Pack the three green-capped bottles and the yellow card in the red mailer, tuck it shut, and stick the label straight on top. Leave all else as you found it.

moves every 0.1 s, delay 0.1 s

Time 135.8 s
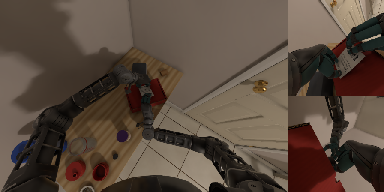C568 R505645310520520596469409526016t515531624i521561625m504562625r488562622e591641234 L497648331498599512405502469030t515476624i521431625m504430625r487430621e403607266

hold
hold
L500501500
Rt499500500 L502503501
L503506501
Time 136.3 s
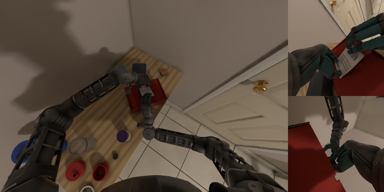C568 R505645310520520596469409526015t515531625i521561625m504562625r488562622e591641234 L498648331498599512405502469030t515476624i521431625m504431625r487430621e403607266

L504508501
Rt500499499 L503508501
L501508501
L500508501
L499508500t500499500
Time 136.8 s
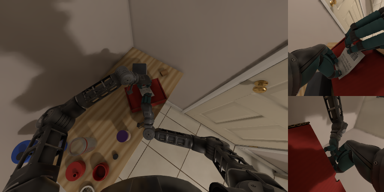C568 R505645310520520596469409526016t515531624i521561625m504562625r488562622e591641234 L499651331498599512405502469030t516476624i521431625m504431625r487430621e405608266

Lt500495500i500502500m500501500
Lt500490498i500505499m500502499
Rt501501500 L499507499t500487498i500506499m500503499
Lt500489498
Lt500495499i500502500m500501500
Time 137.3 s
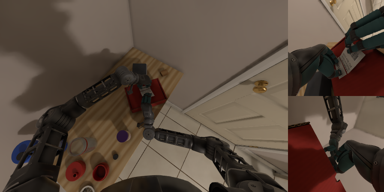C568 R505645310520520596469409526016t515531624i521561625m504562625r488562622e591641234 L499651332498599512405502469019t516468623i521435624m504433624r487430621e405609266

Lt500502501i500499501
Rt500500501 Lt499505502i500497501m500499501
R500500499 L498505499499500501500t499506502i500496501m500498501
L498506499t499507502
R501500498 Li500496501
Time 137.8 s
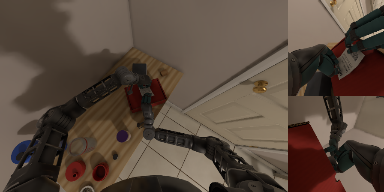C568 R505645310520520596469409526016t515531625i521561625m504562625r488562622e591641234 L499651332498599512405502469017t516466623i521436624m504432625r487430621e405609266

R501500498 Lt499508501
R501500497 Li500495501
R500500497 Lt499508502
R500500497
R501500496t498501499
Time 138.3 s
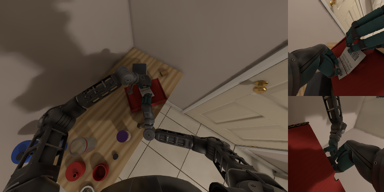C568 R505645309520520596469409526017t516530625i521561625m504562625r488562622e591641233 L499651332498599512405502469020t515468623i521435624m504431625r487430621e405609266

hold
R501500496
R501499495t497503499 Lt499507501
hold
R501499495t496503498
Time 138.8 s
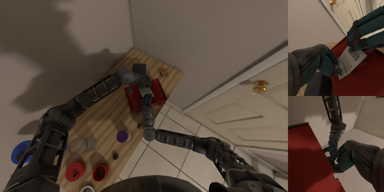C568 R506645308520520596469408526018t517529625i521561625m504562625r488562622e592641233 L500651332498599512405502469021t516469623i521434625m504431625r487430621e405609266

R501500494t495504498
Rt496503499
R500501496t500500501
R500500498t502499501
R501500497
